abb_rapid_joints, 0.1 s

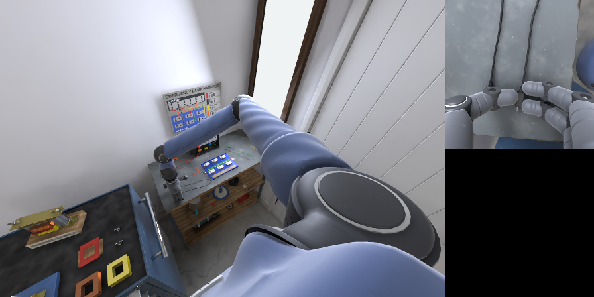R joints 80 37 -109 107 -66 -23 -8, 692 -179 807, 13 -2 -99, -96 25 -13, 5, tips 0 -14 158, 15 13 159, -15 14 160. Torso joints 818. Base. Head -41 41. Camera 121 -62 1641, 56 -49 -67, -66 -75 0
MoveAbsJ [79.8,37.3,-109.2,106.5,-66.0,-22.7,-8.5], vmax, fine, tool0;
g_MoveTo 5.4;
Set_thumb [0.0,-14.3,158.4];
Set_index [15.2,13.1,159.2];
Set_middle [-15.2,14.0,159.6];
Set_torso [818.0];
Set_base [0.0,0.0,0.0];
Set_head [-41.2,41.3];

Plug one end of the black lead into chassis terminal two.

MoveAbsJ [80.9,37.3,-109.8,107.2,-66.1,-22.2,-7.7], vmax, fine, tool0;
g_MoveTo 0.0;
Set_thumb [0.0,-11.2,156.7];
Set_index [15.2,11.6,158.7];
Set_middle [-15.2,11.5,159.4];
Set_torso [819.6];
